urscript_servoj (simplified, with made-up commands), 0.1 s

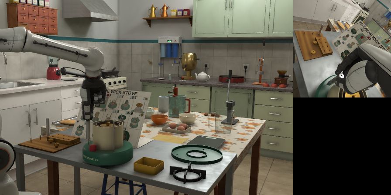R joints 43 -10 113 17 71 -88, 468 -202 191, 0 3 -100, 98 22 1, 6, tips 22 51 176, 34 77 178, 9 79 177, -15 61 79, -31 60 72. Torso joints 359. Base. Camera -844 -562 483, 99 8 -15, 8 -100 1
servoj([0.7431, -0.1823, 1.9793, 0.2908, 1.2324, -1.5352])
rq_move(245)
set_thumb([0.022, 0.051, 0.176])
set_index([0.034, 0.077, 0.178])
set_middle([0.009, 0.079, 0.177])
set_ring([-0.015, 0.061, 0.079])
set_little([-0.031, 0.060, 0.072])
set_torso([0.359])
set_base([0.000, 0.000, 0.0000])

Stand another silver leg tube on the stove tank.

servoj([0.7449, -0.1781, 2.0239, 0.3280, 1.1808, -1.5570])
rq_move(255)
set_thumb([0.022, 0.064, 0.172])
set_index([0.033, 0.070, 0.176])
set_middle([0.009, 0.073, 0.175])
set_base([0.000, 0.000, 0.0001])
